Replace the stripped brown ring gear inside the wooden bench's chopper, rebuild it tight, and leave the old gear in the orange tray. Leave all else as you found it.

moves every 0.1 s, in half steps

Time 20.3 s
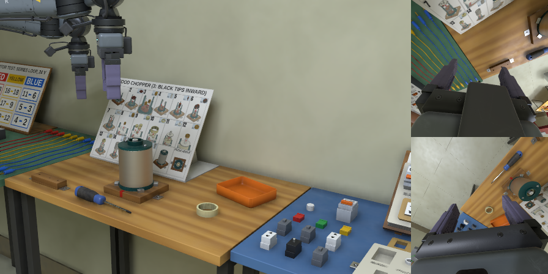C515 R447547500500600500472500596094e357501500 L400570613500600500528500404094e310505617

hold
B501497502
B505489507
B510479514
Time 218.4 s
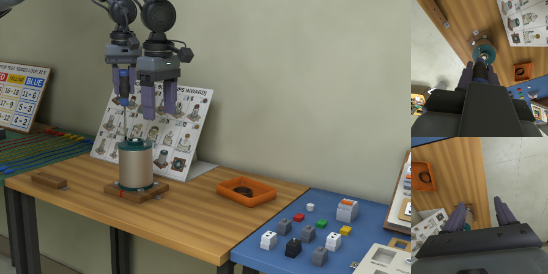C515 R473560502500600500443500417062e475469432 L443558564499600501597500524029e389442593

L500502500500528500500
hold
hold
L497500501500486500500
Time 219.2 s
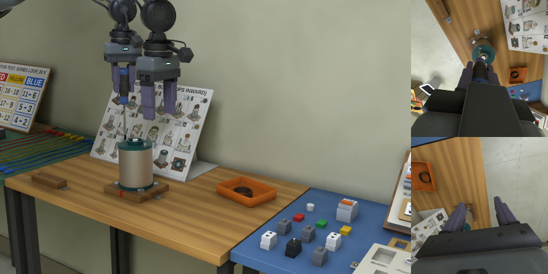C515 R473560502500600500444500417062e475469432 L443557564499600500589501546029e389442594

L500496500500402500500
L500498500501388498500e504524527
L500500500502386501500
L500500500500386500500
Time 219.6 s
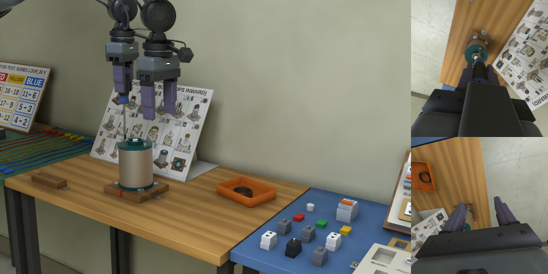C515 R473560502500600500443500417062e475469432 L443557564499600500524500597030e389447600

L503502499500388500500e504526524
L500508500500408500500
L500512500500440500500
L500508500500490500500
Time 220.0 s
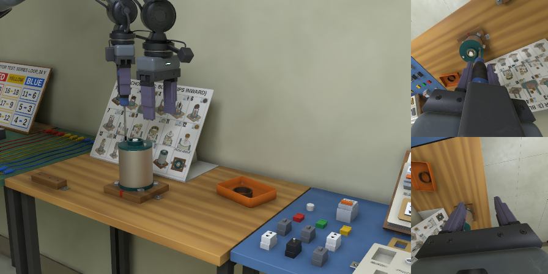C515 R473560502500600500443500417062e475469432 L443558564499600499467500594030e390453605

L500502500500538500500
L500502500500566500500
L500502500500576500500
L500502500500580500500e498478477
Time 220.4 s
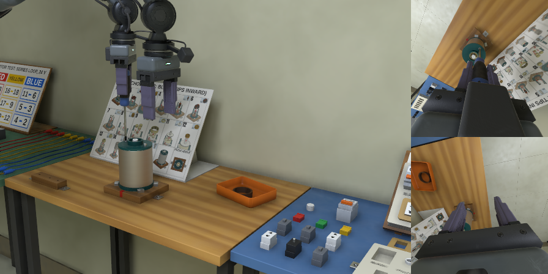C515 R473560502500600500444500417062e475469432 L443558564499600500516501599029e390450603

L498502499500580500500
L498502499501580498500
L498502499500580500500
L500502500500580500500
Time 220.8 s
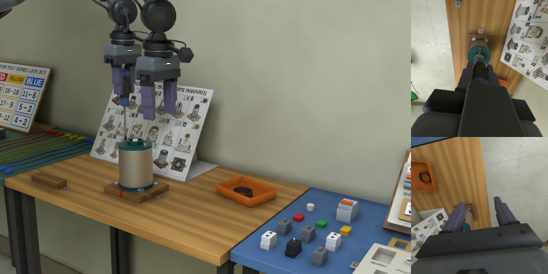C515 R473560502500600500444500417062e475469432 L443558564499600500570501572029e390446598

L500502500500580500500e498480473
L500502500500580500500
L498502499500576500500
L498502499500548500500
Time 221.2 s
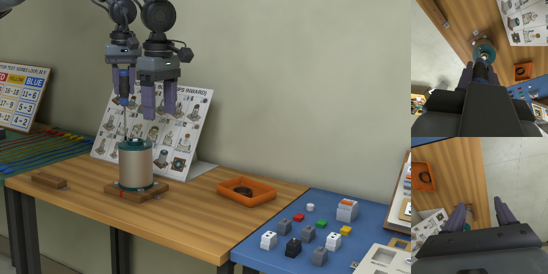C515 R473560502500600500444500417062e475469432 L443558564499600500596500528029e389442593

hold
L500502500500504500500
hold
L500502500500498500500
L500500500500488500500
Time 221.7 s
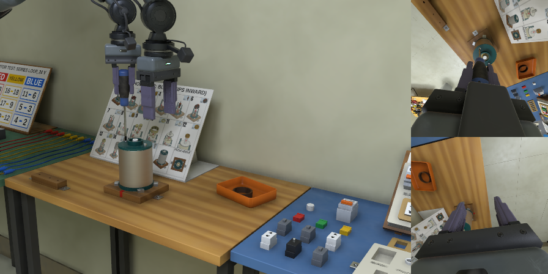C515 R473560502500600500443500417062e475469432 L443558564500600501598500521029e389441592

L500498500500474500500
L500494500500468500500
L500490500500462500500
L500492500500432500500
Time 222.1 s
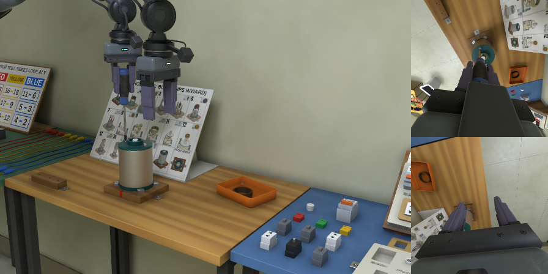C515 R473560502500600500443500417062e475469432 L443557564499600501590500543029e389442594

L500496500500400500500e504518524
L501500498500388500500
L501500498500386500500
L500500500500386500500e503526525
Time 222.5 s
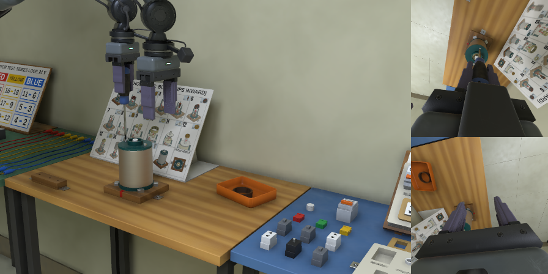C515 R473560502500600500443500417062e475469432 L443557564499600500530500595030e390448601

L500500500500390500500
L500506500500410500500
L500512500500438500500
L500510500500490500500
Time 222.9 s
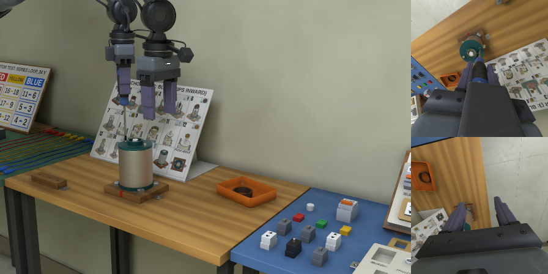C515 R473560502500600500444500417062e475469432 L443558564500600499464500593030e390453605

L500504500500538500500
L500504500500562500500e500482481
L500504500500572500500
L498504499500576500500
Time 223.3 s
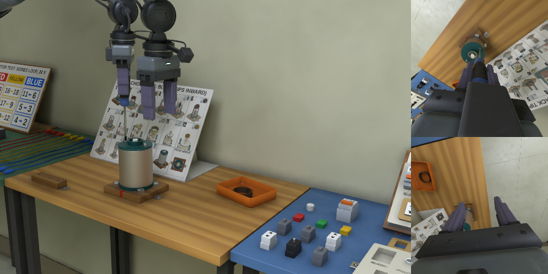C515 R473560502500600500444500417062e475469432 L443558564499600499501501600029e390450602

L498504499501578498500
L498504499500578500500
L500504500500578500500
L500504500500578500500e497478475
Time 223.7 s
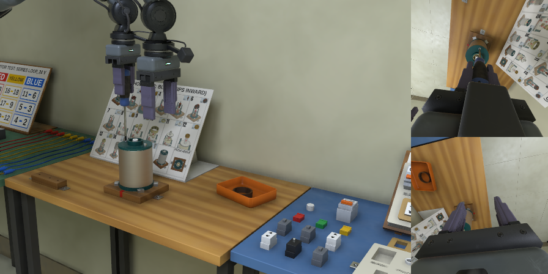C515 R473560502500600500443500417062e475469432 L443558564499600500554501584029e390447599

L498504499501578498500
L498504499501580498500
L498504499500576500500
L500504500500548500500
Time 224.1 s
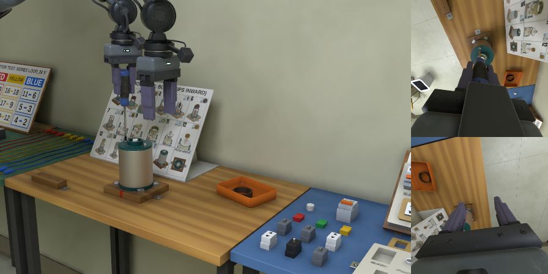C515 R473560502500600500444500417062e475469432 L443558564499600500590501544029e389443594

hold
L498504499501510498500
hold
hold
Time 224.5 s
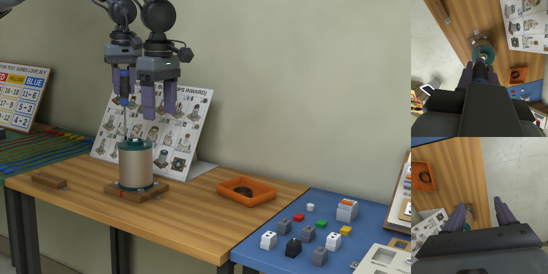C515 R473560502500600500444500417062e475469432 L443558564499600500592500539029e389443594

L500500500500494500500
L500498500500480500500
L500490500500472500500
L501480498500466500500
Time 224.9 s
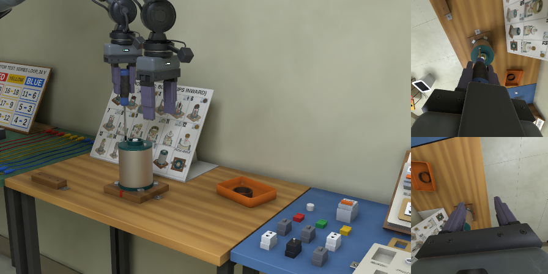C515 R473560502500600500443500417062e475469432 L443557564499600500586500550029e389443595

L511470490500436500500
L520466484500404500500e504506505
L515478491500390500500e507514512
L505492496500388500500e506524520
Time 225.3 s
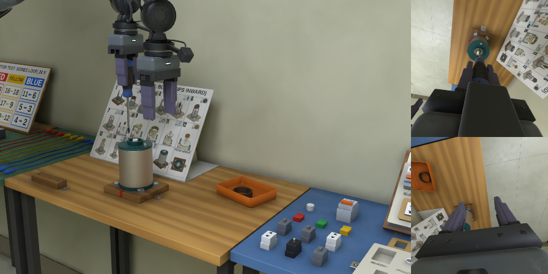C515 R473560502500600500443500417062e475469432 L446551562499600500538500592029e389444597

L500500500500388500500e505528525
L501500498500388500500
L513500491500386500500
L522500483499386502500
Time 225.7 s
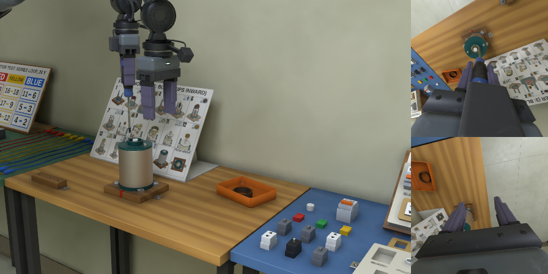C515 R473560502500600500444500417062e475469432 L446551562500600499464501593030e391451602

L528500478500388500500e525530490
L530500479502388501500e526528486
L529500481500386500500e525530487
L526502481500386500500e524532489
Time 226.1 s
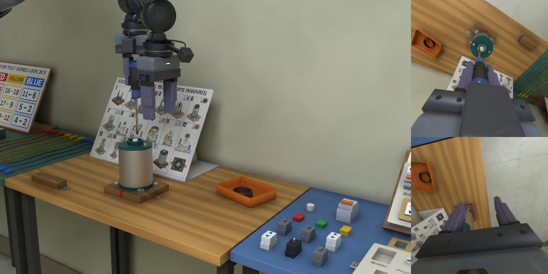C515 R473560502500600500443500417062e475469432 L453551557500600499402500522030e397458600

L519506486500388500500e516518486
L513508491500388500500e511512490
L510510495500386500500e508506491
L509512494500386500500e510512492
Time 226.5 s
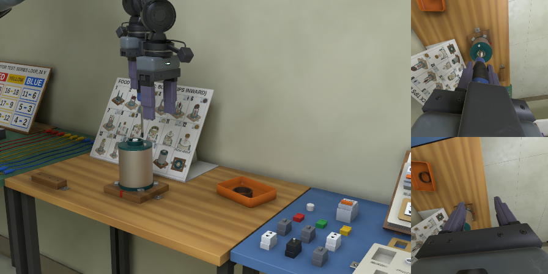C515 R473560502500600500444500417062e475469432 L457553554501600500420500439030e400462598

L509510494500388500500e508510491
L509510494500396500500e507510493
L505506496500434500500
hold
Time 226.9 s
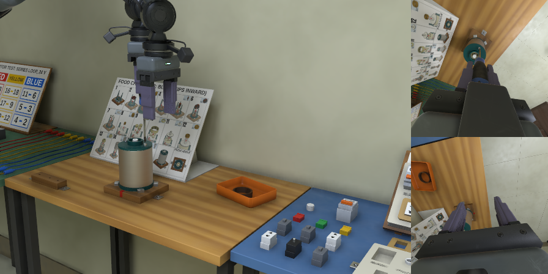C515 R473560502500600500443500417062e475469432 L458555553501600500479500402030e402464596

hold
L499500502500500500500
hold
hold
L501502503
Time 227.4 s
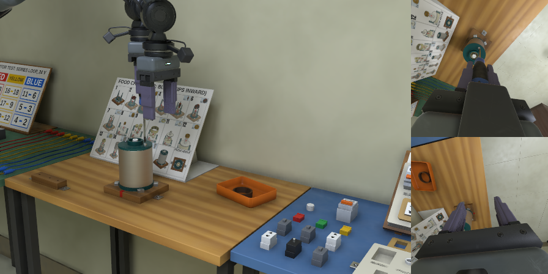C515 R473560502500600500444500417062e475469432 L458555553501600500481500402030e401464596

L500506504
L500512504
L500514500501506498500
L500508500501546498500
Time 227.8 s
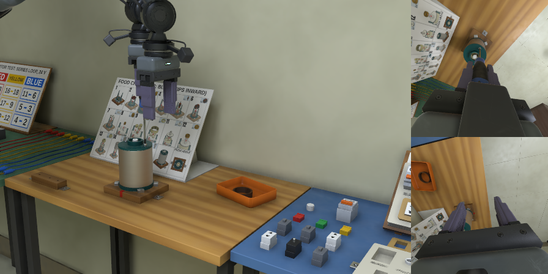C515 R473560502500600500443500417062e475469432 L458557554501600500479501402030e402465597

L500506500498588499500e495480492
L500506500498606499500
L499506497501610498500
L499506497501612498500e495470478
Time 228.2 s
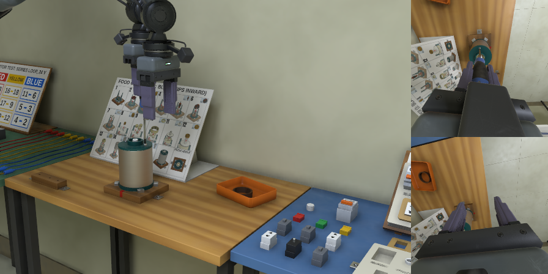C515 R473560502500600500444500417062e475469432 L458557554501600499419500442030e400460595

L499506497501612498500
L498506499499612497500
L498506499501610498500e495472475
L498506499500610500500
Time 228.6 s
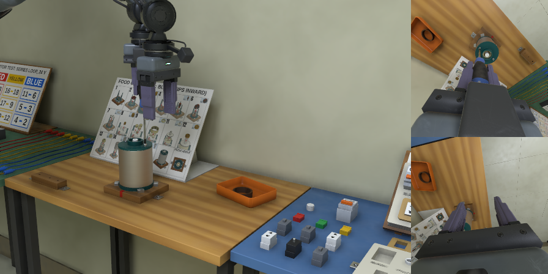C515 R473560502500600500444500417062e475469432 L458557554500600499402500522029e399454590

L498508499501612498500
L498506499501612498500e498486480
L498508499500610500500e503498492
L498506499500610500500e502502497
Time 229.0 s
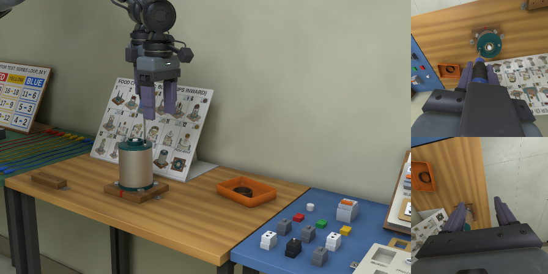C515 R473560502500600500443500417062e475469432 L458557554499600499452500588030e398450585

L498506499500612500500e501502498
L497506501500612500500e501502498
L499506502500610500500e501502498
L499506502500610500500e502504501
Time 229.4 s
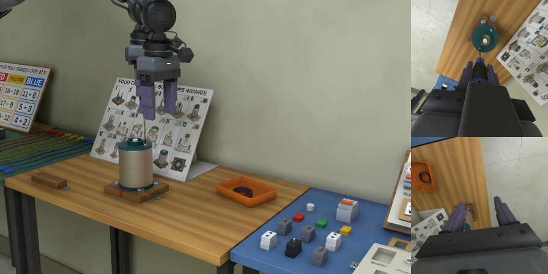C515 R473560502500600500443500417062e475469432 L458557554499600500534500594030e398450585

L499506502500610500500e503506502
L499506502500610500500e501500498
L499506502500610500500e501500498
L500506500501610498500e500500500
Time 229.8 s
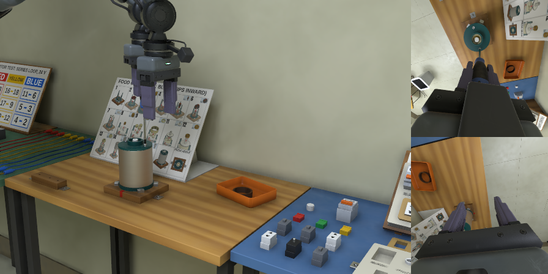C515 R473560502500600500444500417062e475469432 L458557554499600500588501547030e399450585

L500506500501610498500e502504501
L500506500500612500500e499498497
L500506500500602500500
L500506500501564498500
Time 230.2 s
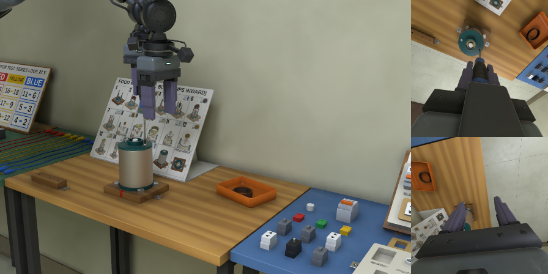C515 R473560502500600500444500417062e475469432 L458557554500600501591501458030e398449583

hold
hold
hold
L499498502500478500500
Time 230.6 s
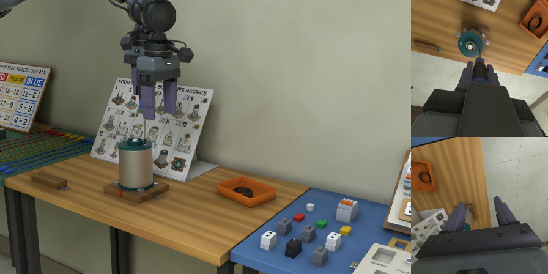C515 R473560502500600500443500417062e475469432 L458557554500600501586501449030e398448582

L499490502500450500500
L500490500500418500500
L501496498500396500500
L500498500500386500500
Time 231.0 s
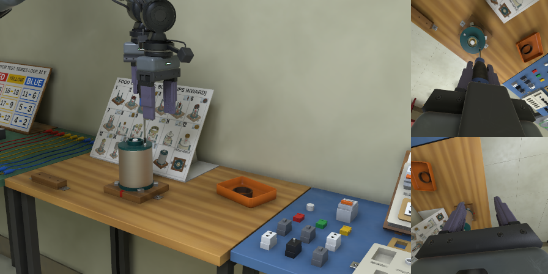C515 R473560502500600500444500417062e475469432 L458556554499600501600501505030e399452587

L500498500500384500500
L500500500500384500500
L500500500500384500500
L500500500500384500500
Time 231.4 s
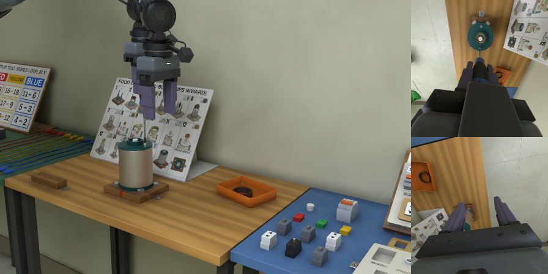C515 R473560502500600500443500417062e475469432 L458556554499600500558501581030e400459593

L500500500502384501500
L500500500502384501500
L501500498500384500500e500508507
L500500500500384500500e500504504
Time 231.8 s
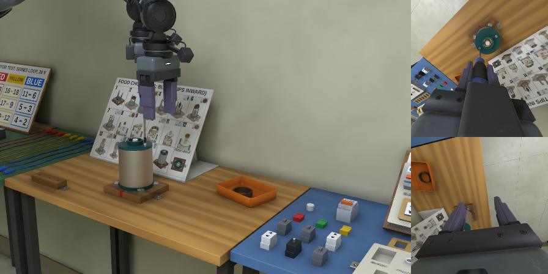C515 R473560502500600500443500417062e475469432 L458556554499600499473500596030e401464596

L498500499500382500500e500504504
L501500498500382500500e498500503
L500500500500384500500e499500502
L500500500500384500500e500504504
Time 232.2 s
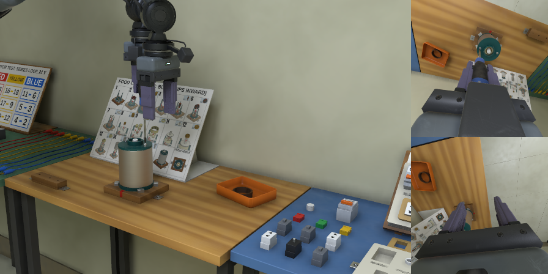C515 R473560502500600500443500417062e475469432 L458556554500600499408501539030e401465597

L500500500500384500500e501502503
L502500501500384500500e498496499
L502500501500384500500e498498499
L500500500499382502500e500500500
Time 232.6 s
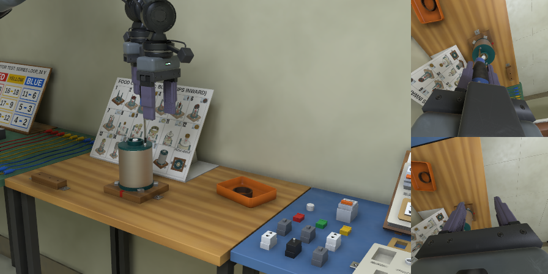C515 R473560502500600500443500417062e475470432 L458556554501600500412501452030e401465597

L500500500500386500500e500498500
L500506500500408500500e501500498
L500512500500442500500
L500510500500512500500
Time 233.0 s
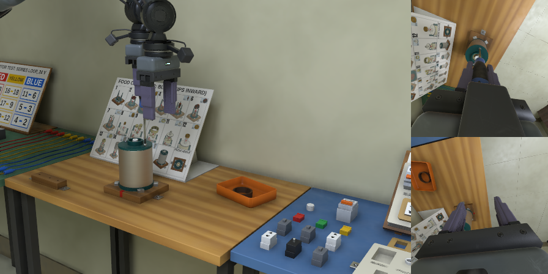C515 R473560502500600500443500417062e475469432 L458557554501600500462501408030e402466597

L500504500500582500500e495480492
L500504500500612500500
L498504499501618498500
L498504499501618498500
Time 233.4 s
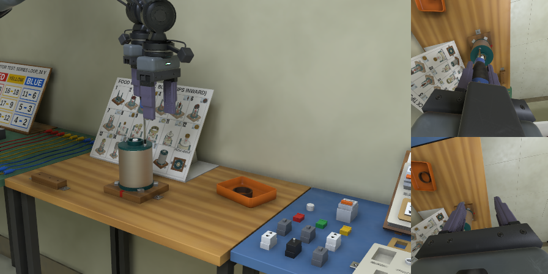C515 R473560502500600500444500417062e475469432 L458557554501600499410500457030e401461595

L498504499500620500500
L498504499500620500500
L498504499500620500500e494468472
L498504499500618500500
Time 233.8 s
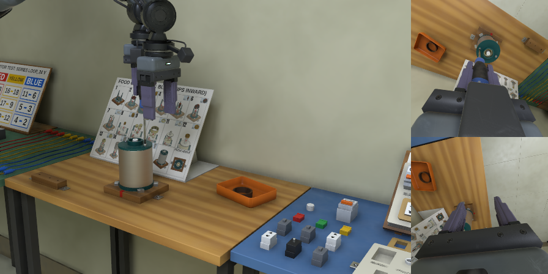C515 R473560502500600500444500417062e475469432 L458557554499600498410500544030e399455590

L498504499501618498500
L498504499501618498500e494470465
L498504499500620500500
L498504499500620500500e498488480
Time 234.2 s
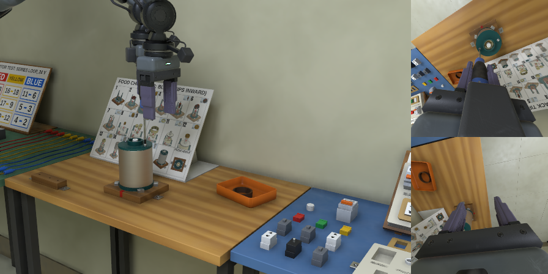C515 R473560502500600500444500417062e475469432 L458557554498600499478501598030e398448583

L498504499501618498500e502498494
L497504501500618500500e501502498
L499504502500618500500e502504501
L499504502500620500500e502504501
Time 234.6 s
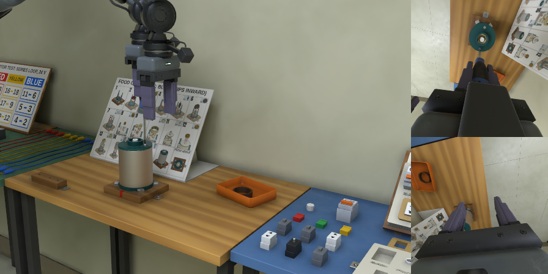C515 R473560502500600500443500417062e475469432 L458557554499600500562500578030e398448582

L500504500500620500500e502504504
L500504500500618500500e501500498
L500504500500618500500e500500500
L500504500500620500500e500502504
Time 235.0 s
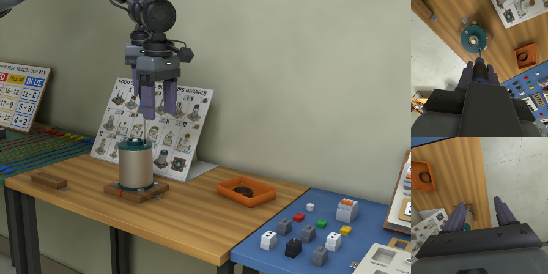C515 R473560502500600500444500417062e475469432 L458557554499600501600501500030e398448582

L500504500500612500500
L500504500500568500500
L500504500501524498500
hold
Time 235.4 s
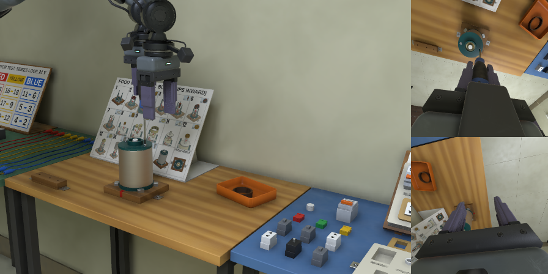C515 R473560502500600500443500417062e475469432 L458557554500600501586501450030e398447581

hold
L500496500500478500500e504518527
L500490500500450500500
L499490502500420500500
